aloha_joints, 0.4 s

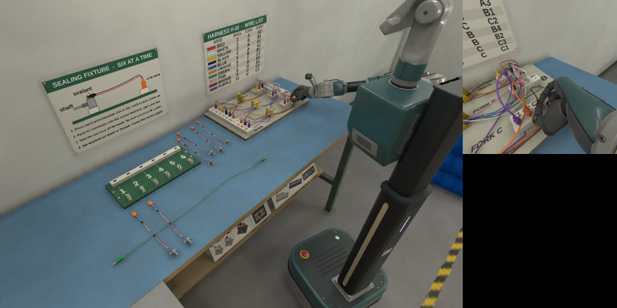R joints 62 45 -84 102 12 -51 133, 646 -80 842, 43 57 -70, 82 -57 3, 0, tips 18 35 107, 19 56 108, 7 46 62, -10 43 56, -22 42 51. Torso joints 644. Base. Camera -416 794 1608, 68 -34 -65, -45 -89 -1
[1.084, 0.791, -1.471, 1.773, 0.212, -0.888, 2.315, 0.00, 0.018, 0.035, 0.107, 0.019, 0.056, 0.108, 0.007, 0.046, 0.062, -0.010, 0.043, 0.056, -0.022, 0.042, 0.051, 0.644, 0.000, 0.000, 0.000]

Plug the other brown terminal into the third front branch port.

[1.078, 0.789, -1.469, 1.767, 0.210, -0.882, 2.314, 0.01, 0.019, 0.042, 0.103, 0.020, 0.049, 0.105, 0.007, 0.046, 0.061, -0.010, 0.043, 0.056, -0.022, 0.042, 0.051, 0.644, 0.000, 0.000, 0.000]
